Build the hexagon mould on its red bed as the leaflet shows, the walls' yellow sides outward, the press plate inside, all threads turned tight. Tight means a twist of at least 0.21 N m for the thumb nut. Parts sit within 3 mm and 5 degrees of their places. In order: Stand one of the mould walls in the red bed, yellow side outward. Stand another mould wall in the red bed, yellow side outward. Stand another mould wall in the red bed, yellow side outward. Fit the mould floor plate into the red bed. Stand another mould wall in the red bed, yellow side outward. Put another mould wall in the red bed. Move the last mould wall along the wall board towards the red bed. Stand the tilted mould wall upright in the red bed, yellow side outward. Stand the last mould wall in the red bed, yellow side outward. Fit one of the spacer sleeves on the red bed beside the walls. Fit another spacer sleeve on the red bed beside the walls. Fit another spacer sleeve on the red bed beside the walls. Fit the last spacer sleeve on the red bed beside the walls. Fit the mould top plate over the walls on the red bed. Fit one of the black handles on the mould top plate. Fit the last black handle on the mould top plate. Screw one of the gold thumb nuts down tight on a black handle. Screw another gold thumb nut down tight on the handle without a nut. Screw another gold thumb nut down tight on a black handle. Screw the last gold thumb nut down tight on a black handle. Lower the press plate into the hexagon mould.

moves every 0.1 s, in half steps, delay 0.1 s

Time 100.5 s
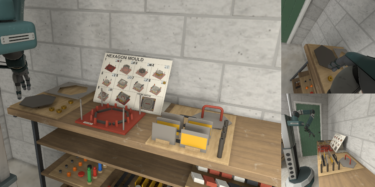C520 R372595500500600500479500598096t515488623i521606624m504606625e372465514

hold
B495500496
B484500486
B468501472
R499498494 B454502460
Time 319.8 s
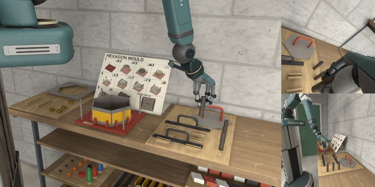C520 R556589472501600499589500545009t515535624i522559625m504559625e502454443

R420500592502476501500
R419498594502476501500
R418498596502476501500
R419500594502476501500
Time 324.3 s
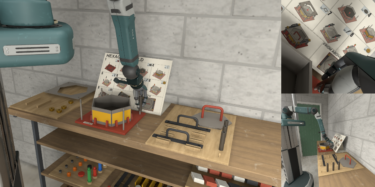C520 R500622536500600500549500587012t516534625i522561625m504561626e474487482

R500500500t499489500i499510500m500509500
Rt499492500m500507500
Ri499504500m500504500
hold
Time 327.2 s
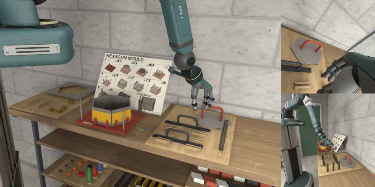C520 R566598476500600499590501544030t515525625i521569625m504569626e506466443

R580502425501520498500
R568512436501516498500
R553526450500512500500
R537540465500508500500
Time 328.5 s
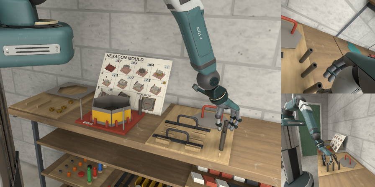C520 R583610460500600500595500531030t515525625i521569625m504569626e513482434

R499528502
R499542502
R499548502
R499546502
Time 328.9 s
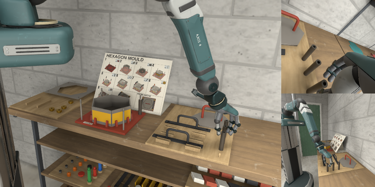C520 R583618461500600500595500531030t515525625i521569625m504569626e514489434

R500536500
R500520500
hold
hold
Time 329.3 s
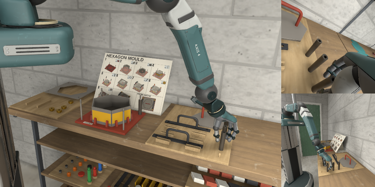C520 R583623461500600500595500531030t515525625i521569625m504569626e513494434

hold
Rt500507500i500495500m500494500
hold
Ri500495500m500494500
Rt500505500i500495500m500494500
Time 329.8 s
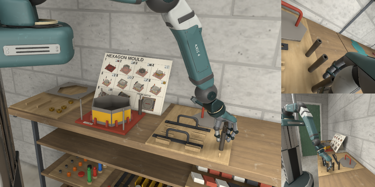C520 R583623461500600500595500531018t516531625i521564625m504564626e513494434

Rt500505500i500495500m500494500
Rt500505500i500495500m500494500
Rt500500499m500494500
Rt500504498i500498499m500498499
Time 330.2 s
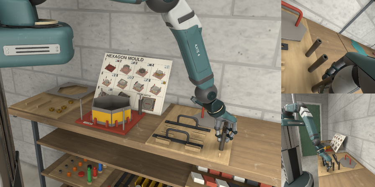C520 R583623461500600500595500531012t516532625i521560626m504558626e513494434

Rt500509497i500496498
Rt501514496i500494498m501499498
R500490500t501512497m501497498
R500476500
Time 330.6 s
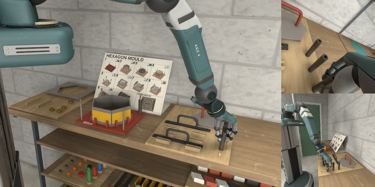C520 R583622461500600500595500531009t515535624i522560626m504559626e513494434

R500456500
R500436500
R500418500
R501404498
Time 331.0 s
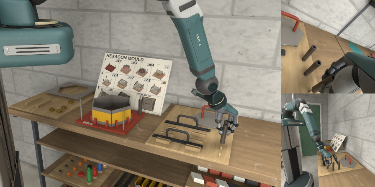C520 R583610461500600500595499531009t515535624i522560626m504558626e513482434

R496400502499498502500
R490408507
R477430517499494502500
R463452529497490500500
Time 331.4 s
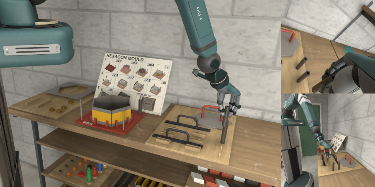C520 R580592462500600500595500532009t515535624i522560626m504558626e510465434

R443474545497486500500
R425488556498484499500
R413496565498480499500
R409500567498480499500
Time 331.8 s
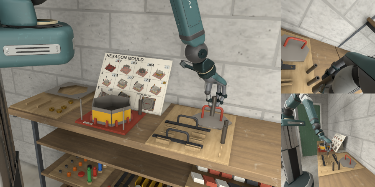C520 R567589472501600499590499543009t515535624i522560626m504558626e505458440

R408500568499478502500
R405500569499478502500
R406498572500478500500
R406500572502478501500t502509497i499492497
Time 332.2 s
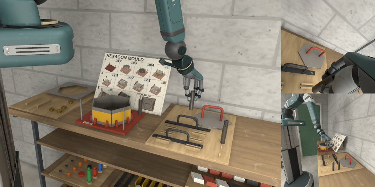C520 R548589486502600498582500557009t515535624i522560626m504558626e498455450

R406500572502478501500
R406500572502478501500
R404500570500478503500
R404500570500478503500
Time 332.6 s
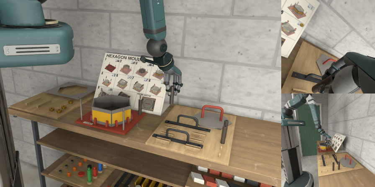C520 R529589500501600499573500569009t516535624i521559625m504558625e490453459

R404498570502478501500
R404498570502476501500
R405500569502476501500
R405500569502478501500
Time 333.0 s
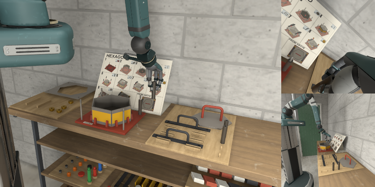C520 R510589513501600499560500580009t516534624i521559625m504558625e480452468

R405500569500478503500
R404498570500478503500
R402498569502478501500
R402498569502478501500
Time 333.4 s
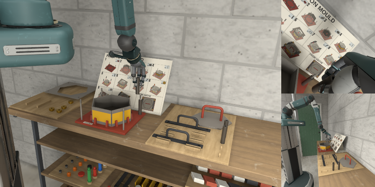C520 R492589527500600500547500588009t516534624i521559625m504558625e469453476

R402500569502478501500
R404500568502478501500
R404498568500478500500
R405498569500478500500
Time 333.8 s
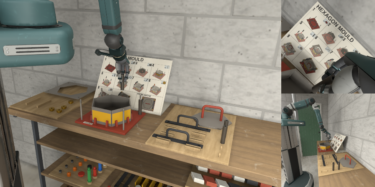C520 R473589541499600500532500595009t516534624i521559625m504558625e457455482

R404498568500478500500
R406500564500480500500
R417502557500482500500
R432508546501484498500
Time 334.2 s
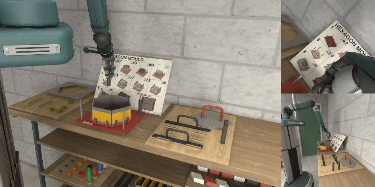C520 R455589554500600499518501598009t516534624i521559625m504558625e446458486

R453514532501490498500
R471518518502494501500
R485516506
hold
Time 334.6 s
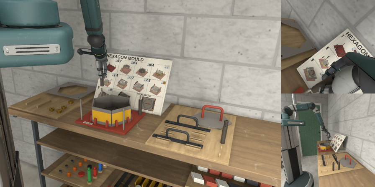C520 R448593559500600500513500599009t516534624i521559625m504558625e443463488

R500502500
hold
hold
R498504499
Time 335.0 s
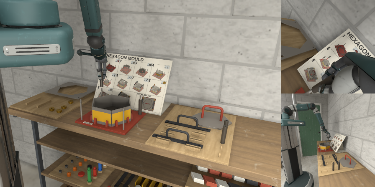C520 R448593559500600500513500599009t516534624i521559625m504558625e443463488

R498508499
R498510499
R500506500
R503506500
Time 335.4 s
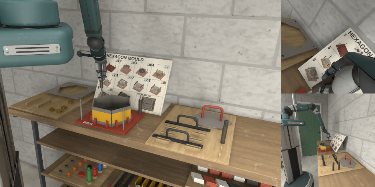C520 R448595559500600500513500599009t516534624i521559625m504558625e443465489

R503510500
R501514498t503510497i499493498
R501518498
R501524498
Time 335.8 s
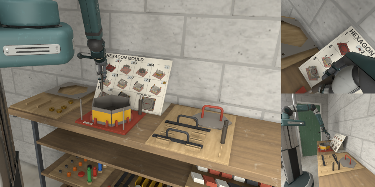C520 R448598559500600500513500599009t517534624i521560625m504558625e443467489

R498534499
R498546499
R501562496t499510497
R501570496
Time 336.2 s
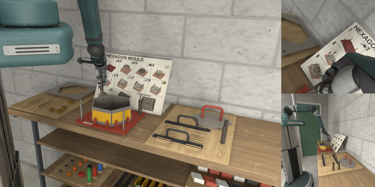C520 R448607559500600500513500599009t519535624i521559625m504557625e443475491

R500566497
R500556497
R500550497
R501538498
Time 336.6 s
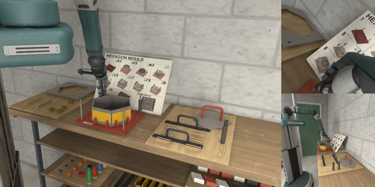C520 R448619559500600500513500599009t518535624i521559625m504558625e443487492

R501524498t498509498
R501510498
hold
R501500498500500500500
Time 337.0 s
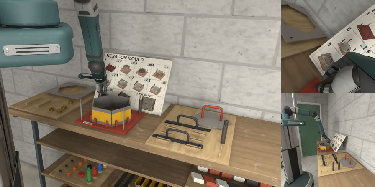C520 R448622559500600500513500599009t517535625i521559625m504558625e443490492

hold
Rt498507498i500495498m500497499
Rt499502499i500498499m500499499
Rt500499500i500501500m500501500
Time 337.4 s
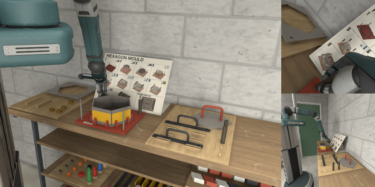C520 R448622559500600500513500599009t517535625i521560625m504559625e443490492

Rt500497500i500503500m500503500
Rt500495500i500505500m500505500
Rt499490500i499510500m500510500
Rt499492500i499508500m500508500
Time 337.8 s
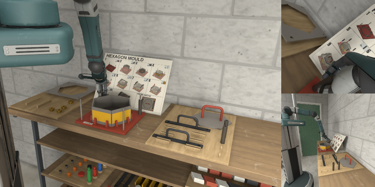C520 R448622558500600500513500599021t517529625i521566625m504565625e443490492

Rt499495500i500503500
Rt499499500m500501500
hold
R500496500
R500484500
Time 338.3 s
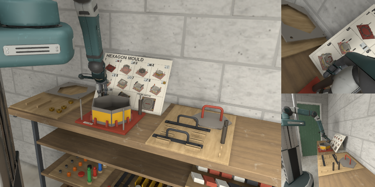C520 R448622558500600500513500599030t516525625i521569625m504569625e443490492

R500464500
R498438499
R501418498
R509414494500502500500
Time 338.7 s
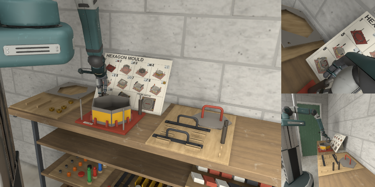C520 R448611558500600500513500599029t516525625i521569625m504569625e443479492

R522422487500504500500
R541442476500508500500
R559464465499512502500
R580484450497518500500
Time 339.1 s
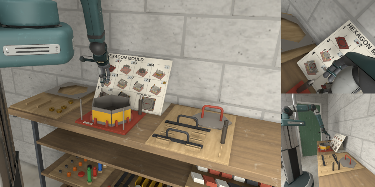C520 R455599554500600501518499598029t516525625i521569625m504569625e447466488

R595494444499520502500
R601500439500522500500
R603500437498522499500
R603500437498522499500
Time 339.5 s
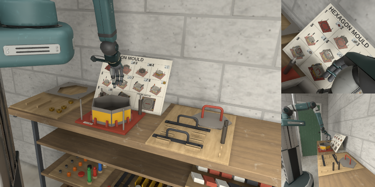C520 R475598542500600500533500594029t516525625i521569625m504569625e459463484

R604500438498522499500
R606500437500522497500
R606500437500522497500
R607500435498522499500
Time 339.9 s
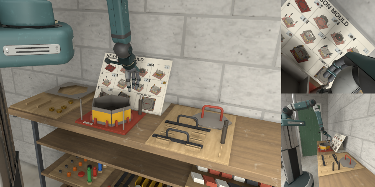C520 R495598530501600500547500588029t516525625i521569625m504569625e471462478

R607500435498524499500
R607500435498522499500
R604500436500522497500
R604500436500522497500
